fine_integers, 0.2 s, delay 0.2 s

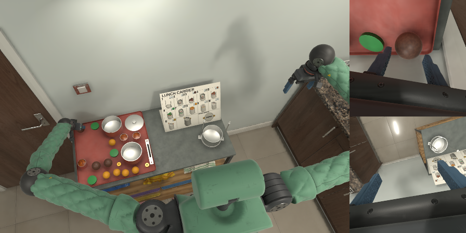R 473 -508 694, 0 0 -100, 0 100 0, 110. L 861 635 63, 40 -14 -91, 31 95 -1, 62. Base. Camera -71 227 1611, 49 -14 -86, -23 -97 3
47300,-50825,69438,-1,31398,-3,11000,86095,63456,6302,4242,26744,-1058,6183,0,0,0

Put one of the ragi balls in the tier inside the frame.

47357,-50818,69413,-3,31401,20,11000,86000,63487,3550,4249,26758,-944,7003,6,-5,-2
